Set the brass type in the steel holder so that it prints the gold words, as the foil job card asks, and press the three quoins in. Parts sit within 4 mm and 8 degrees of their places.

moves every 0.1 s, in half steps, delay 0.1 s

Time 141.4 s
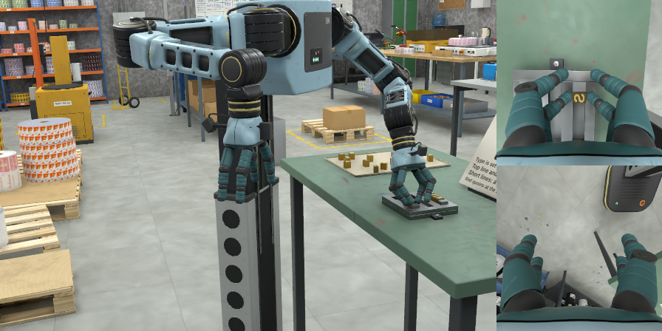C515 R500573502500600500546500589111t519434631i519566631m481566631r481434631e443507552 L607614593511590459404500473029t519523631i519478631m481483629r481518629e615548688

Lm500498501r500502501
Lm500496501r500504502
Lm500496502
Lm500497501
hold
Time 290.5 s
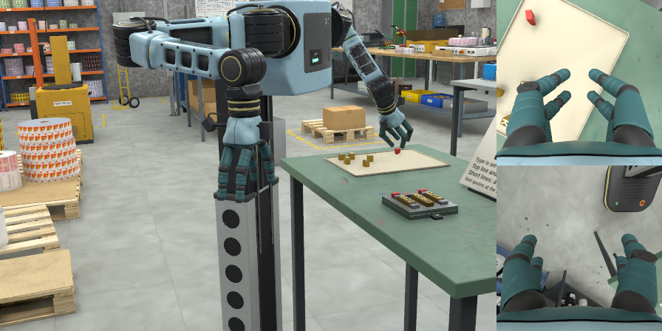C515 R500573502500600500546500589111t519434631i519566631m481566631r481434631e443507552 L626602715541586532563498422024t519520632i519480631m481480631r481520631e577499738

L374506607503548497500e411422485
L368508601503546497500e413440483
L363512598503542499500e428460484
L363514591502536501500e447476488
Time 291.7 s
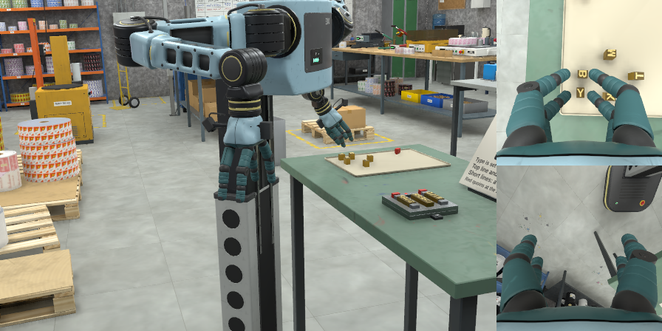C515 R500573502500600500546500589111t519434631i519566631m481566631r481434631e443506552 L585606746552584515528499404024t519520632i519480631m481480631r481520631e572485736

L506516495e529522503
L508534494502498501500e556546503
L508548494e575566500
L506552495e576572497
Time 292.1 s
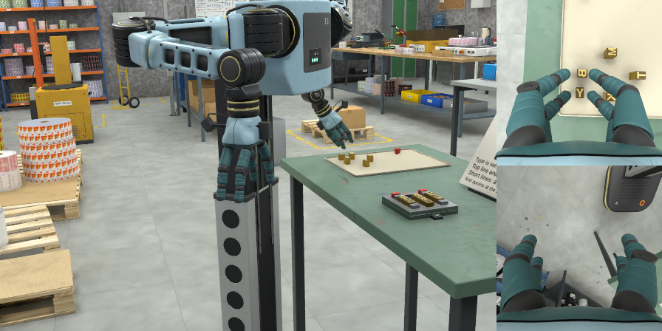C515 R500573502500600500546500589111t519434631i519566631m481566631r481434631e443506552 L586609745552584515529500404024t519520632i519480631m481480631r481520631e575488736

L503544497e561568494
L501534496e542550494
Le525530495
L501510498
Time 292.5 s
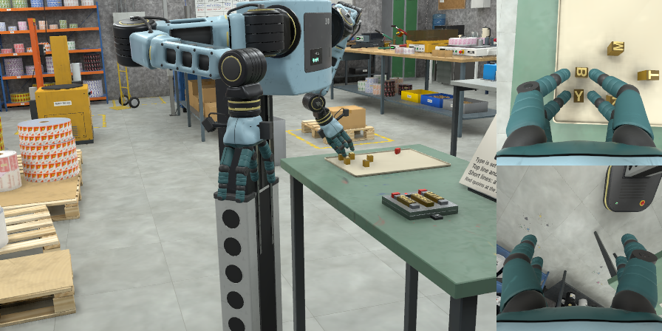C515 R500573502500600500546500589111t519434631i519566631m481566631r481434631e443506552 L587616745552584516529500404024t519520632i519480631m481480631r481520631e586498736

hold
Lt500494500i500505500m500505500r500494500
hold
Lt500494500i500505500m500505500r500494500
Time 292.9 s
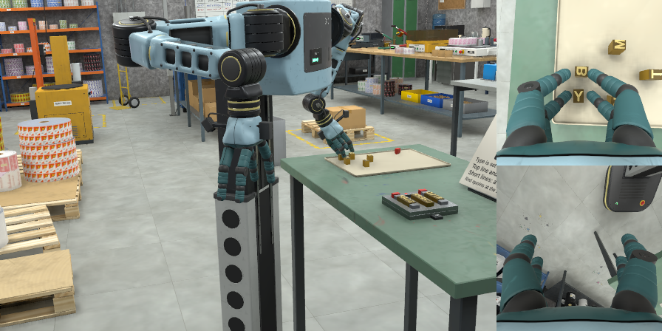C515 R500573502500600500546500589111t519434631i519566631m481566631r481434631e443506552 L586616745552584516529500404019t519517632i519482631m481482631r481518631e587500735

Lt500496499i500504499m500504499r500496499
Lt500492497i500512496m500512496r500489496
Lt500500499i500501500m500503500r500498500
Lt500502501
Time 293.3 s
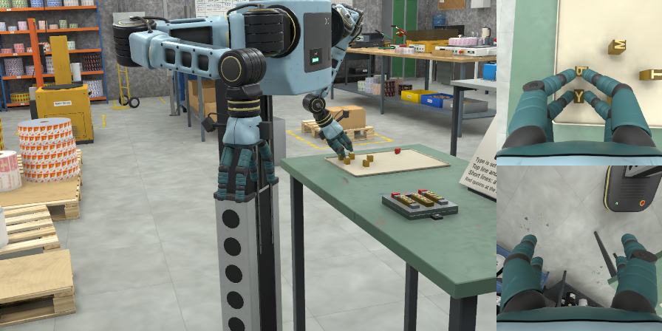C515 R500573502500600500546500589111t519434631i519566631m481566631r481434631e443506552 L586616745552584516529500404003t519510630i519490630m481486631r481514631e587500735

Lm500502500
Li500498501
Lm500503499r500497499
Lm500504499
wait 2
L501500498m500504499r500496499
L501500496
Lr500496498
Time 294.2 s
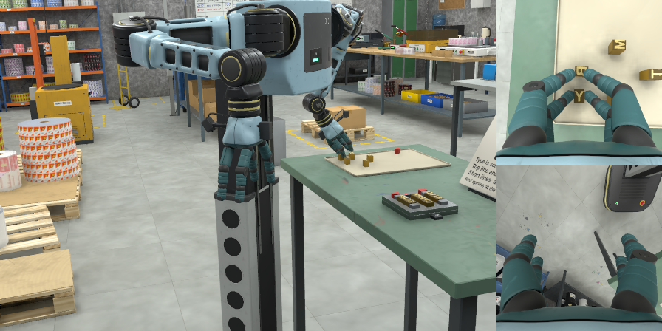C515 R500573502500600500546500589111t519434631i519566631m481566631r481434631e443506552 L586616745552584516529500404010t519513631i519487631m481486632r481515632e587500735

Lm500505499
Lr500495498
Lm500505498
hold
Lm500505498
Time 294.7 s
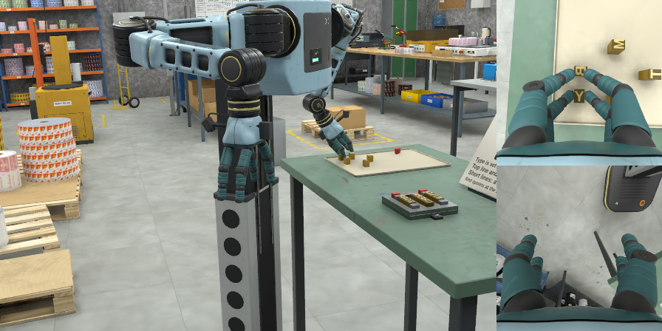C515 R500573502500600500546500589111t519434631i519566631m481566631r481434631e443506552 L586616745552584516529500404010t519513631i519487631m481486632r481515631e587500735

L500498500r500494498
L500492500498500499500m500505498
L497488501
L491488501e503492499
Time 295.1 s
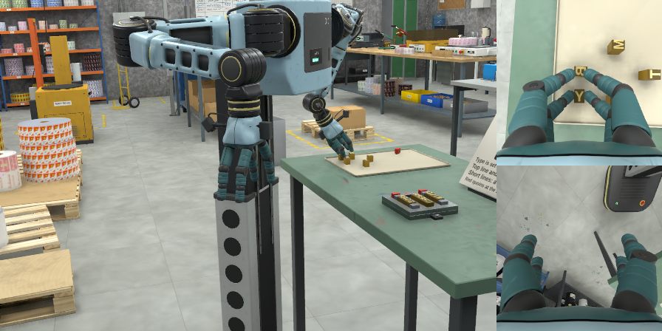C515 R500573502500600500546500589111t519434631i519566631m481566631r481434631e443506552 L586616745552584516529500404010t519513631i519487631m481486631r481515631e587500735

L487492502m500506498r500493498e509506497
L482498503e521516494
Re499506502 L487504502
L489508501
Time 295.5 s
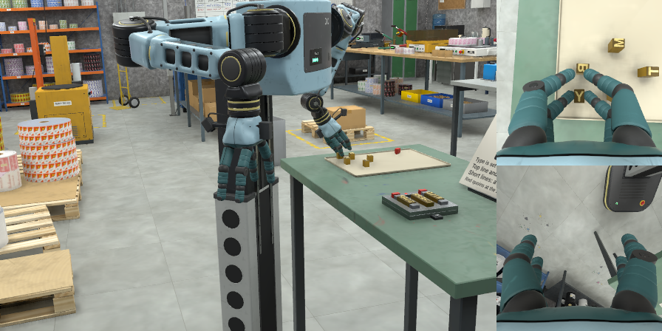C515 R500573502500600500546500589111t519434631i519566631m481566631r481434631e443506552 L584615745552584515529499404010t519513631i519487631m481486631r481514631e588500735

L496510501
Lr500492498
L500504500e508510496
Lm500507497r500492497e508506496
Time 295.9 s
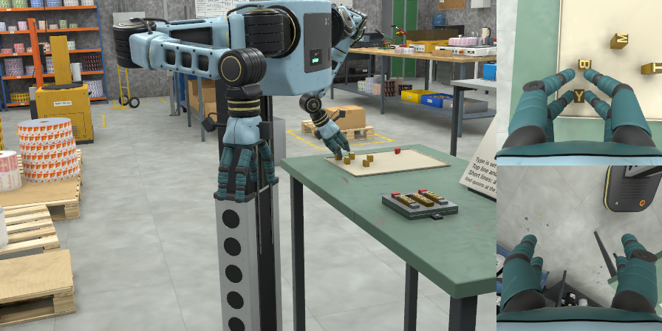C515 R500573502500600500546500589111t519434631i519566631m481566631r481434631e443507552 L583616745552584515529499404010t519513631i519487631m481486631r481514632e590503734

hold
hold
hold
Lm500508497
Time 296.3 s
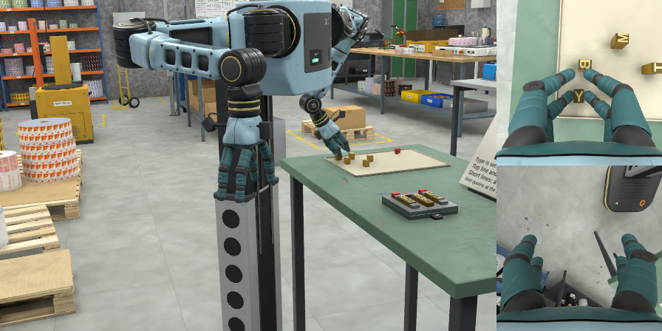C515 R500573502500600500546500589111t519434631i519566631m481566631r481434631e443507552 L584616745552584515529499404010t519513631i519487631m481486631r481514631e591503734

hold
Lt500507500i500493500m500500498r500500497
Lm500499498r500501497
Lm500498498r500502498
Lm500498499r500502499
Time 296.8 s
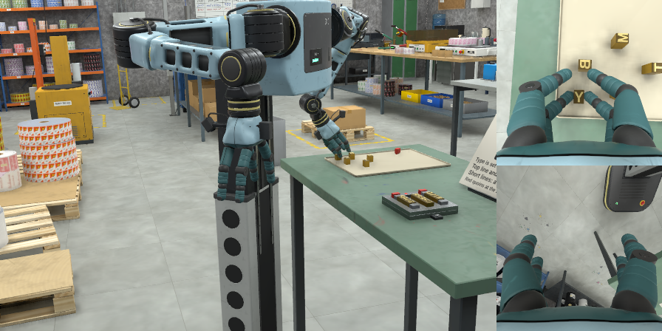C515 R500573502500600500546500589111t519434631i519566631m481566631r481434631e443507552 L583616745552584515529499404020t519518632i519482631m481485630r481515630e591503734

Lm500498500r500503500
Lm500497502r500504502
Lm500497502
hold
hold
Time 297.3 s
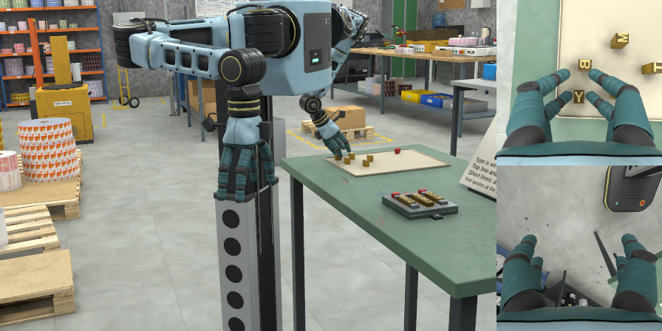C515 R500573502500600500546500589111t519434631i519566631m481566631r481434631e443507552 L583616745552584515529499404024t519520632i519480631m481482630r481519630e591503734

L501490498
L501478498
L501462498e489460501
L500452500500494500500t500502500i500498500m500497500r500503500e497448497
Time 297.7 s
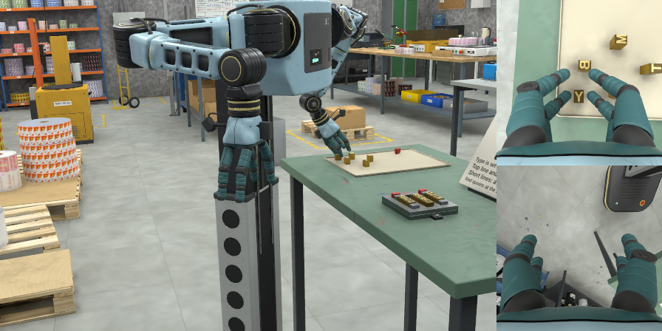C515 R500573502500600500546500589111t519434631i519566631m481566631r481434631e443507552 L583615745552584516529499404024t519520632i519480631m481480631r481520631e590502734

L499458502499468502500e507452492
L498472506496438505500m500498500r500502500e512458489
L498486506496416507500
L496492507493404508500
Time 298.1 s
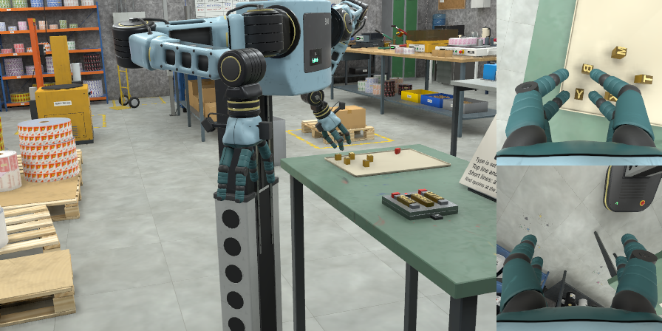C515 R500573502500600500546500589111t519434631i519566631m481566631r481434631e443507552 L583609746547585524547499412028t519522632i519478631m481478631r481522631e590494733

L494492506494398506500
L492494504492396506500
L491494503492396506500
L491494503490396505500
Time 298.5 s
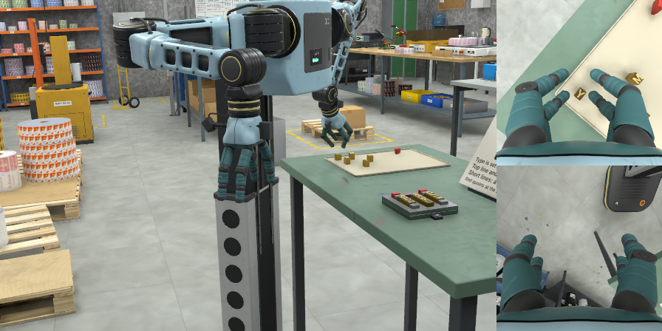C515 R500573502500600500546500589111t519434631i519566631m481566631r481434631e443507552 L582608748526587542586499449028t519522632i519478631m481478631r481522631e590488732

L491494503491396503500
L491494501491398501500e496472492
L492494500491410501500
L494496498492428500500
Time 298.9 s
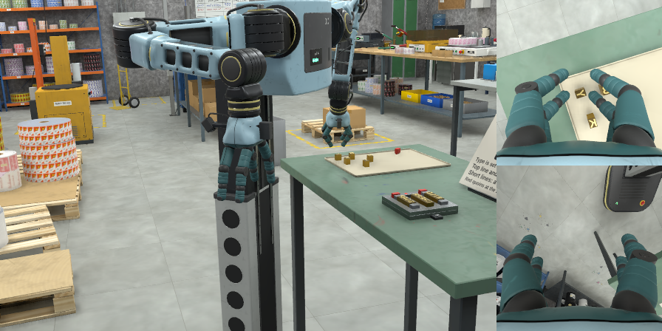C515 R500573502500600500546500589111t519434631i519566631m481566631r481434631e443507552 L580607749500590544600499502028t519522632i519478631m481478631r481522631e589483731

L494496498494454500500
L496498499498476499500
L498498499500490500500
hold
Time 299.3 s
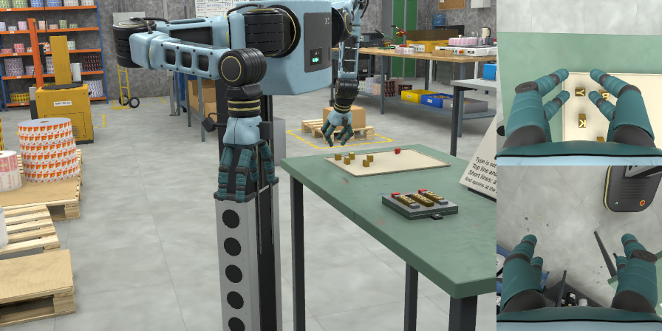C515 R500573502500600500546500589111t519434631i519566631m481566631r481434631e443507552 L579607749489591540596500528028t519522632i519478631m481478631r481522631e589481730

hold
hold
L503518497
L506536495499498502500
L508550494
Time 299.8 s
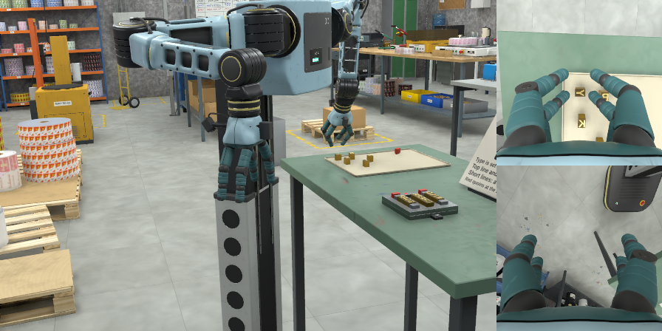C515 R500573502500600500546500589111t519434631i519566631m481566631r481434631e443507552 L579607749489591540596499529028t519522632i519478631m481478631r481522631e590481730

L506552495
L503544497
L501532498
L501520498
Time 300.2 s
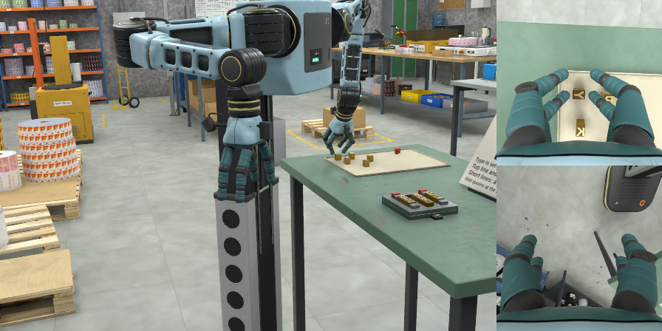C515 R500573502500600500546500589111t519434631i519566631m481566631r481434631e443507552 L579615748487591540596500529028t519522632i519478631m481478631r481522631e592489732

hold
hold
L500500500t500494500i500506500m500506500r500495500
hold
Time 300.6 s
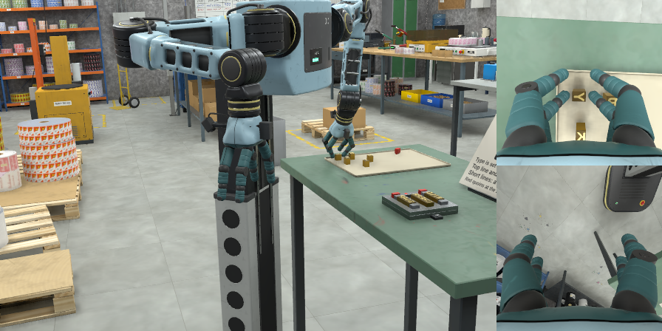C515 R500573502500600500546500589111t519434631i519566631m481566631r481434631e443507552 L579617748487591540596500529028t519522632i519478631m481478631r481522631e593492732

Lt500495500i500506500r500495500
Lt500497499i500504499m500504499r500497499
Lt500499500i500501500m500502500r500497500
Lm500502500
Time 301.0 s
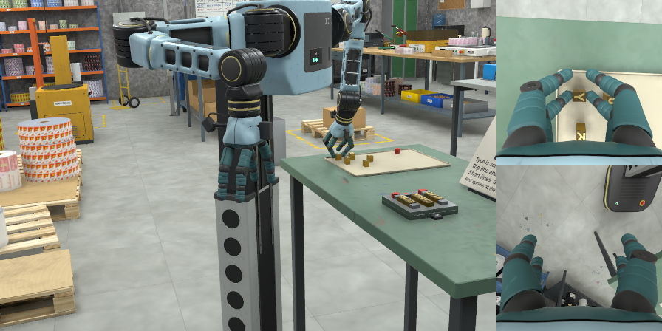C515 R500573502500600500546500589111t519434631i519566631m481566631r481434631e443507552 L579617748487591540596500529015t519516631i519484631m481483632r481517631e593492732

Lm500503500r500497500
Lm500503499r500497500
Lr500496500
Lm500503499
Lm500504499r500496499
L500498500
L500488500r500496498
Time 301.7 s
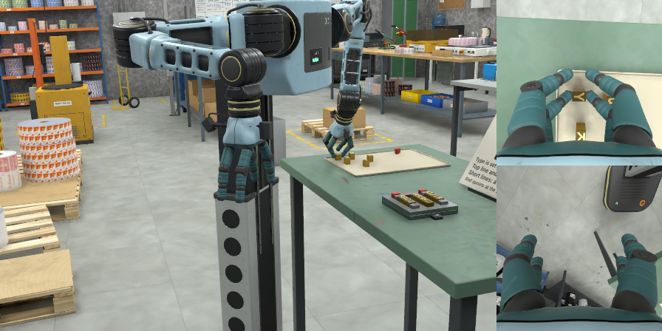C515 R500573502500600500546500589111t519434631i519566631m481566631r481434631e443507552 L579617748487591540596500529016t519516632i519484631m481483632r481517632e593491732

L500474500
L501456498m500505498r500495498
L505444491
L530444459501500498500m500506498
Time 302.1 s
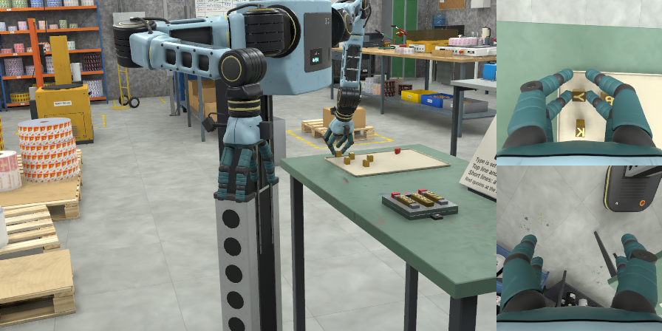C515 R500573502500600500546500589111t519434631i519566631m481566631r481434631e443507552 L580613748488591540596500529016t519516632i519484631m481483632r481517631e592488731

L558452422501502498500r500495498e493462487
L579466388501502496500m500506498
L590476371501502496500
L591482363m500507498r500494498
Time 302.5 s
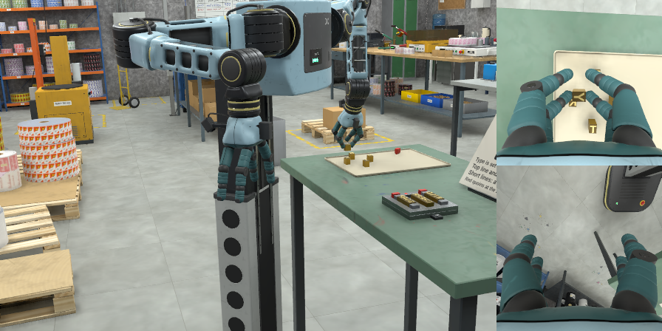C515 R500573502500600500546500589111t519434631i519566631m481566631r481434631e443507552 L588606736489591541596499529016t519516632i519484631m481483631r481517631e591481730

L588486358501502496500
L583488354
L576490350501502496500m500507498
L569492347500502494500
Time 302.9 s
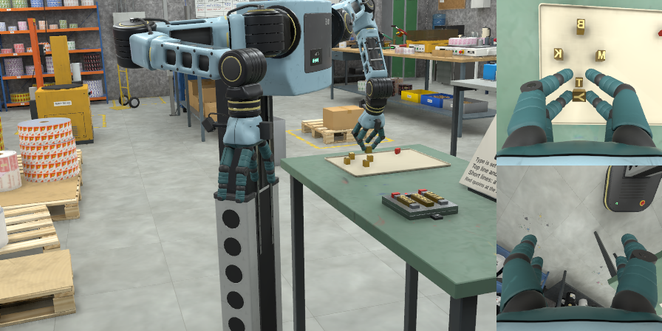C515 R500573502500600500546500589111t519434631i519566631m481566631r481434631e443507552 L600604717491590542596497528016t519516632i519484631m481483631r481517631e594488730

L560494343r500493498
L549494342500500494500m500508498
L541496337502500494500
L528498335502502494500e552658426
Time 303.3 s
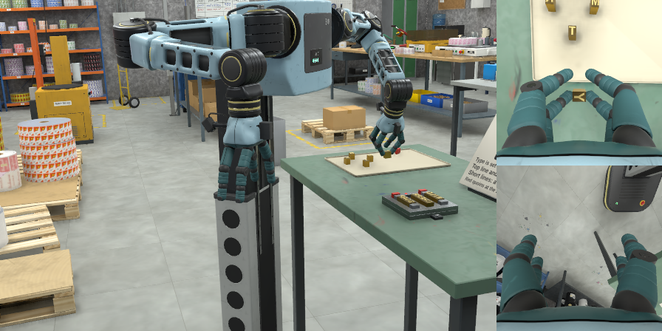C515 R500573502500600500546500589111t519434631i519566631m481566631r481434631e443507552 L612603690493591542596494528016t519516632i519484631m481484631r481517631e600508729

L518500334502502494500m500508497
L506500332500502494500r500492498
L496502331500502494500e547618368
L488504331m500508497r500491497e554588353
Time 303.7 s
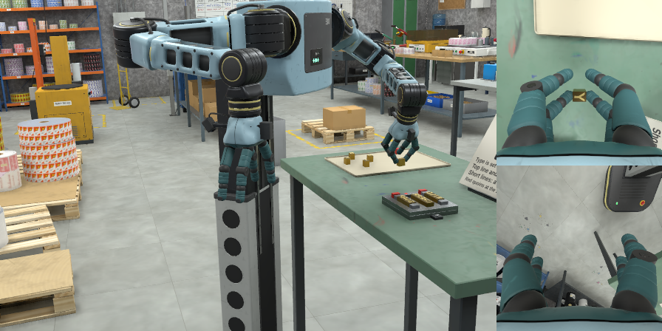C515 R500573502500600500546500589111t519434631i519566631m481566631r481434631e443507552 L615603664496590543596491527016t519516632i519484631m481484631r481517632e608532716

L482506331500502494500e563552339
L477508333e566520330
L473510339500502494500e560496328
L474514362r500491497e546482345
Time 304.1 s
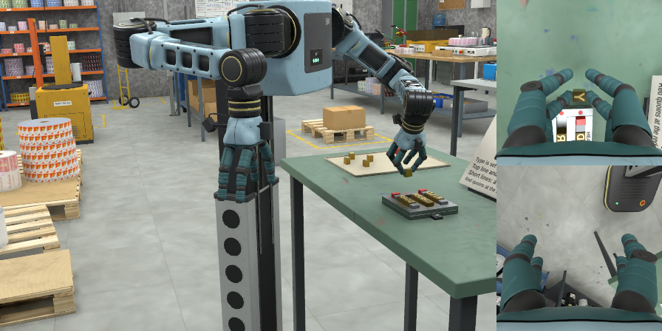C515 R500573502500600500546500589111t519434631i519566631m481566631r481434631e443507552 L612605637498590544596489527016t519516632i519484631m481484631r481517632e617544692

L478516390e529476373
L486514431r500490497e517480419
L492508466r500490496
Lm500509497
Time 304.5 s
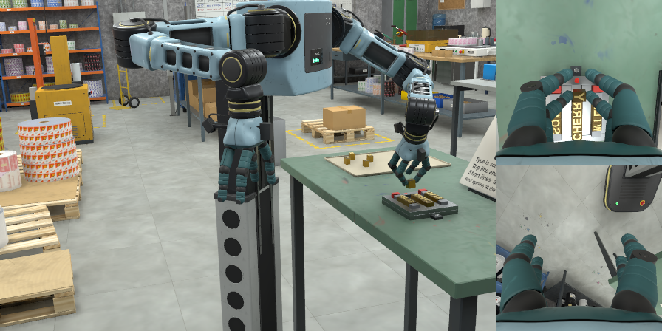C515 R500573501500600500546500589111t519434631i519566631m481566631r481434631e443507552 L609607620500590544596487526016t519516632i519484631m481484631r481517632e623541670

Lr500490496
Lm500509496
Lr500490496
Lm500510496
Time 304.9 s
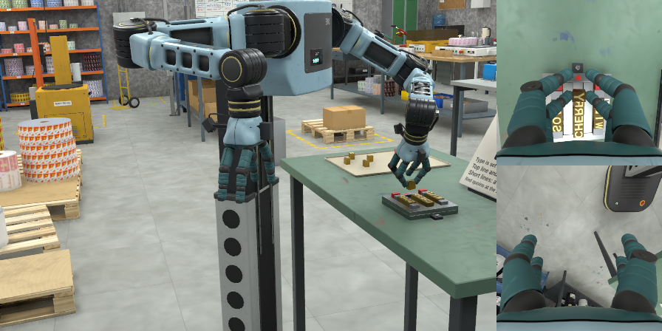C515 R500573502500600500546500589111t519434631i519566631m481566631r481434631e443507552 L609607619500590543596487526016t519516632i519484631m481483631r481516631e624540668

hold
hold
L498500506
hold
Lm500511497
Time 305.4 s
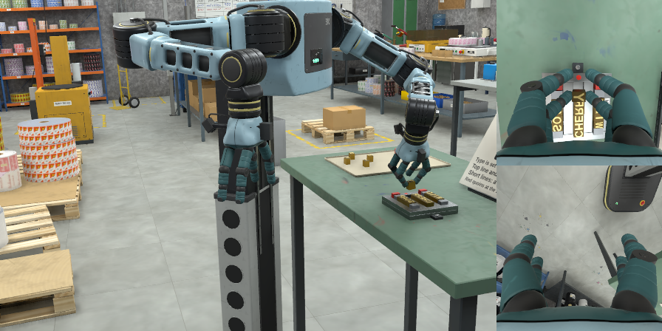C515 R500573502500600500546500589111t519434631i519566631m481566631r481434631e443507552 L609607619500590543596487526016t519516632i519484631m481483631r481516631e624540669

hold
Lr500490497
Lm500512496
hold
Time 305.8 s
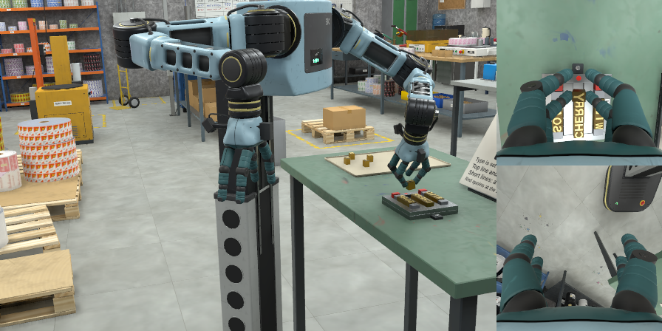C515 R500573502500600500546500589111t519434631i519566631m481566631r481434631e443507552 L609607620500590543596488526016t519516632i519484631m481483631r481516631e624540669

L499500502
L501506503r500489496
L503510503500498500500
L504512501r500488496
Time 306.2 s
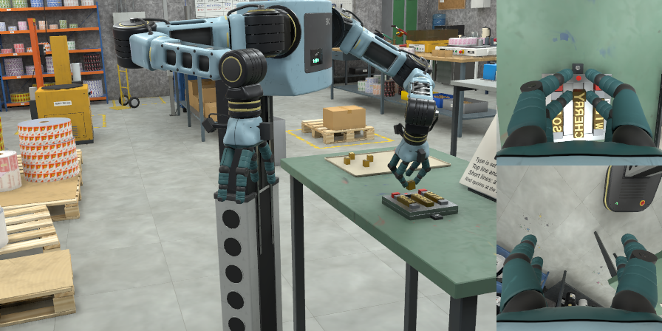C515 R500573502500600500546500589111t519434631i519566631m481566631r481434631e443507552 L609607620500590543596488526016t519516632i519484631m481484631r481517631e624541669

L504514501
L504514501499498502500
L501514503
L499514502
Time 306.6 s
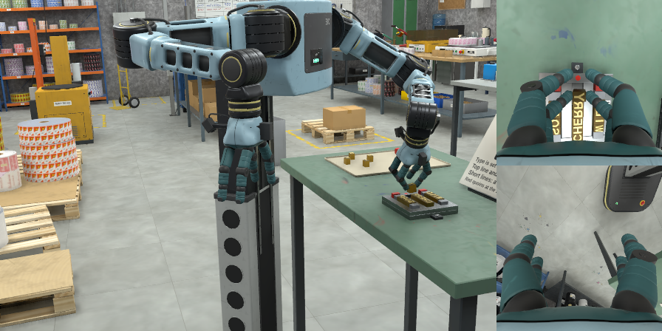C515 R500573502500600500546500589111t519434631i519566631m481566631r481434631e443507552 L610610620499590543595488527016t519516632i519484631m481484631r481516631e623541668

L499512502
L497510501r500488496
L496506501
L494506500m500512495r500487495
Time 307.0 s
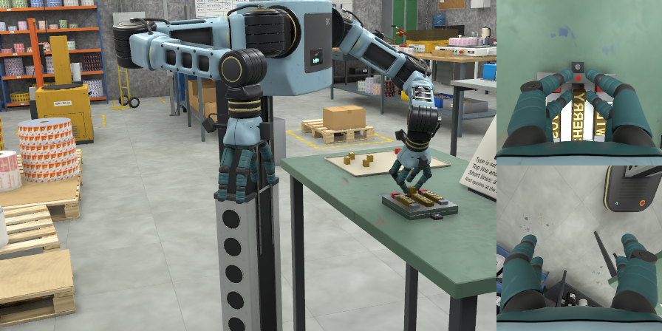C515 R500573502500600500546500589111t519434631i519566631m481566631r481434631e443507552 L610612620498590543595488528016t519516632i519484631m481484631r481516631e623542668

L498506499498500506500
L504506499496500513500
L508508500494500519500m500512495
L508508500494500519500
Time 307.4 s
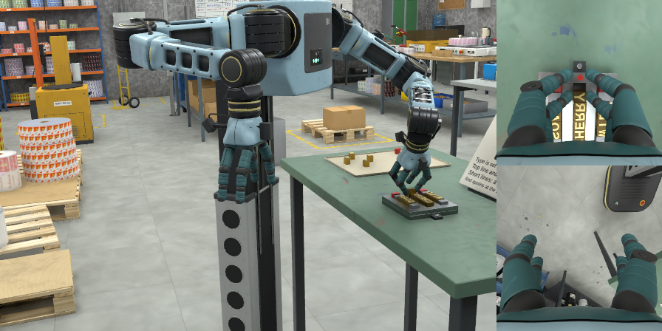C515 R500573502500600500546500589111t519434631i519566631m481566631r481434631e443507552 L610613619496590543596491528016t519516632i519484631m481484631r481517631e623542668

L506506500494500513500
Lr500486495
hold
L499500502499500502500
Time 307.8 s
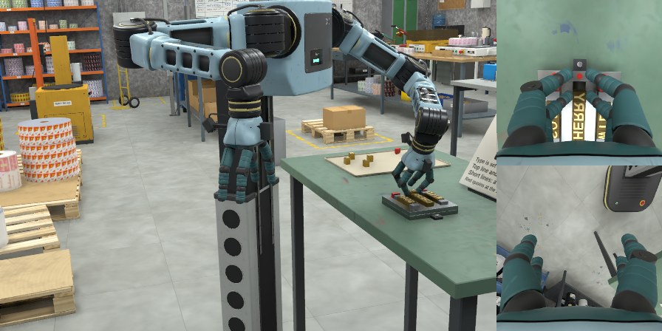C515 R500573502500600500546500589111t519434631i519566631m481566631r481434631e443507552 L611614619489591540596500528016t519516632i519484631m481484631r481516631e623542670

hold
hold
hold
Lt500507500i500494500m500506497r500493496
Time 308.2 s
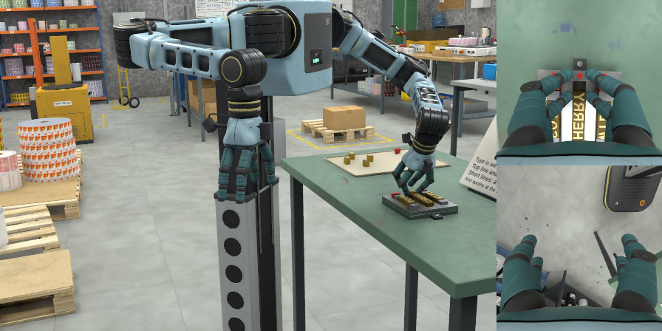C515 R500573502500600500546500589111t519434631i519566631m481566631r481434631e443507552 L611614619488591540596500528016t519516632i519484631m481484631r481516631e623542670

Lm500504497r500494496
Lm500504497r500495496
Li500497500m500503498r500497497
Lm500502498r500498498
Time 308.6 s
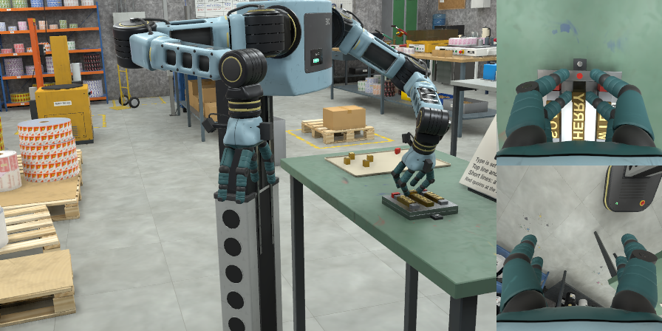C515 R500573502500600500546500589111t519434631i519566631m481566631r481434631e443507552 L611614619488591540596500528028t519522632i519479631m481483630r481516629e623542670

Lm500501499r500499499
Lm500501499r500500499
Lm500500499r500501500
Lm500499500r500501501
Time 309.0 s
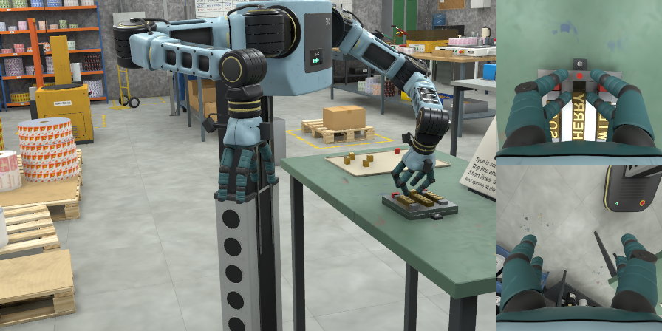C515 R500573502500600500546500589111t519434631i519566631m481566631r481434631e443507552 L611614619488591540596500528029t519523632i519477631m481482629r481517629e623542670

Lm500498500r500502501
Lm500496502r500504502
hold
Lr500503501
L499496502
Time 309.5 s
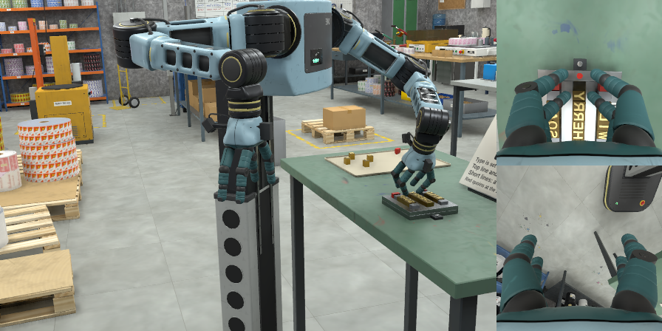C515 R500573502500600500546500589111t519434631i519566631m481566631r481434631e443507552 L611614619488591540596500528029t519523632i519477631m481479631r481521631e623542670

L499488502
L499476504
L499460504
L502448515
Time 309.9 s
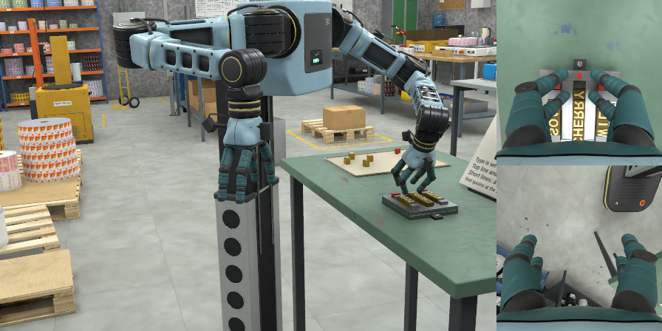C515 R500573502500600500546500589111t519434631i519566631m481566631r481434631e443507552 L611612619488591540596500528029t519523632i519477631m481478631r481522631e623542670

L509448559500494500500
L519456608500488500500
L524468650502482501500
L529478670502480501500
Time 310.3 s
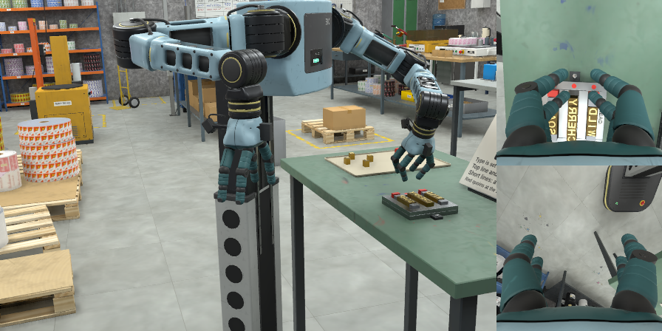C515 R500574501500600500546500589111t519434631i519566631m481566631r481434631e443507552 L612605628487591539595500531029t519523632i519477631m481478631r481522631e625538678

L529484677502480501500
L529490677502480501500
L529492677502480501500
L529492677502480501500
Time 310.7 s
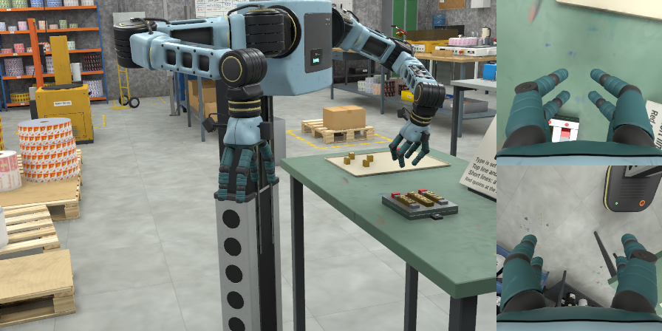C515 R500573502500600500546500589111t519434631i519566631m481566631r481434631e443507552 L617602655482591537591500541029t519523632i519477631m481478631r481522631e620529703

L529494677502480501500
L529496677500480500500
L529498675500480500500
L531498675503480499500
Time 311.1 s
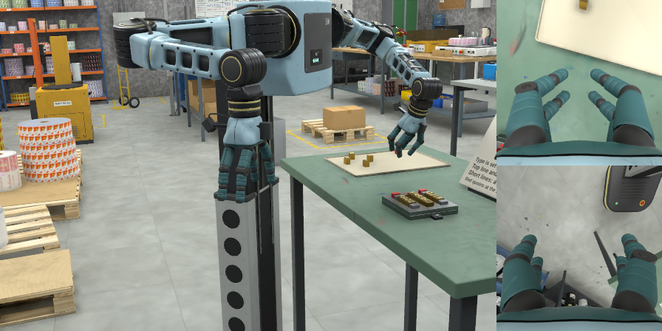C515 R500573502500600500546500589111t519434631i519566631m481566631r481434631e443507552 L621602682478591535586501551029t519523632i519477631m481478631r481522631e608516722

L531500675503480499500
L531500675503480499500
L531502675503480499500
L531504675501480498500e461468519
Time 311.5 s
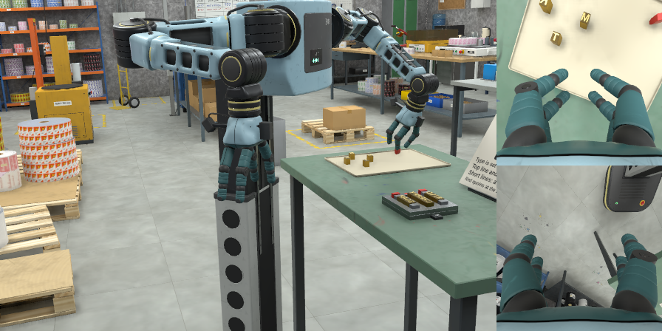C515 R500573502500600500546500589111t519434631i519566631m481566631r481434631e443507552 L626602710474591533580501561029t519523632i519477631m481478631r481522631e598505731

L531506675501480498500e473484513
L532508673501480498500
L532512673503480499500
L530514666503482499500
